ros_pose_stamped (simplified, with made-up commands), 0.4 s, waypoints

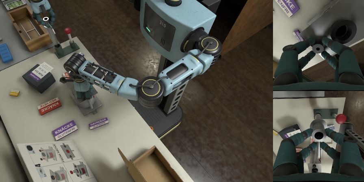R 474 -451 1115, 0 0 -100, -100 0 0, 21, tips 19 -18 129, 19 19 130, -19 10 130, -19 -10 131. L 504 -23 1010, 0 1 -100, -59 -81 0, 14, tips 19 15 131, 19 -15 131, -19 -15 131, -19 15 131. Base. Camera 611 480 1839, -32 -39 -86, -81 59 3
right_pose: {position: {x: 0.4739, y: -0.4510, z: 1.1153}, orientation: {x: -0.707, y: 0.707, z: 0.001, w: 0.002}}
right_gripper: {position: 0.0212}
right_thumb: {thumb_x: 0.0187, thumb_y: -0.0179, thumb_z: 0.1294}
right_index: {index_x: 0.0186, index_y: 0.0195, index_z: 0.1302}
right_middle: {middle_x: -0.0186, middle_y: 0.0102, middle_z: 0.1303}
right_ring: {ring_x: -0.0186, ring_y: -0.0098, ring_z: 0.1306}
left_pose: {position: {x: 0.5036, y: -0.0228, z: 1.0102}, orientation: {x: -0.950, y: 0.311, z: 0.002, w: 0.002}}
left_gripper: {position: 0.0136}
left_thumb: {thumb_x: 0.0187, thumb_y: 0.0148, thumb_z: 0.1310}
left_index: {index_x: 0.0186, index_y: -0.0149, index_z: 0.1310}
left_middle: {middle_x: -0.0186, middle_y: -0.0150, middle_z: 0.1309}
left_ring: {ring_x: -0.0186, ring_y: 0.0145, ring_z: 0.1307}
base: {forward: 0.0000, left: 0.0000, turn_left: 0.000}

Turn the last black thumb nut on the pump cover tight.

right_pose: {position: {x: 0.4737, y: -0.4509, z: 1.1157}, orientation: {x: -0.707, y: 0.707, z: 0.001, w: 0.001}}
right_gripper: {position: 0.0065}
right_thumb: {thumb_x: 0.0181, thumb_y: 0.0101, thumb_z: 0.1154}
right_index: {index_x: 0.0206, index_y: -0.0245, index_z: 0.0982}
right_middle: {middle_x: -0.0166, middle_y: -0.0308, middle_z: 0.0973}
right_ring: {ring_x: -0.0166, ring_y: 0.0303, ring_z: 0.0976}
left_pose: {position: {x: 0.5037, y: -0.0224, z: 1.0104}, orientation: {x: -0.994, y: -0.108, z: 0.001, w: 0.000}}
left_gripper: {position: 0.0135}
left_thumb: {thumb_x: 0.0187, thumb_y: 0.0153, thumb_z: 0.1315}
left_index: {index_x: 0.0186, index_y: -0.0152, index_z: 0.1311}
left_middle: {middle_x: -0.0186, middle_y: -0.0150, middle_z: 0.1311}
left_ring: {ring_x: -0.0186, ring_y: 0.0144, ring_z: 0.1309}
